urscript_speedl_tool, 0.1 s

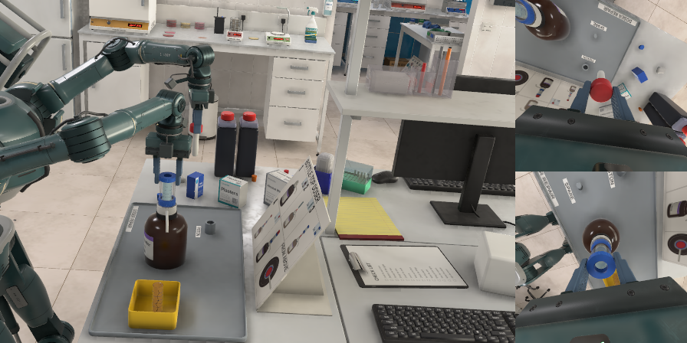R -179 641 1411, 0 100 0, 100 0 -3, 44. L -128 566 1633, -1 100 1, -18 -1 98, 37. Base. Camera 891, 3 39 92, 100 -9 0

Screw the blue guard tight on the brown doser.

speedl(in_tool([0.000, 0.000, 0.000, 0.00, 0.02, 2.19]), a=5) # right
rq_move(167) # right
speedl(in_tool([0.000, 0.000, 0.000, 0.00, 0.00, 0.00]), a=5) # left
rq_move(179) # left
set_base([0.000, 0.000, 0.00])
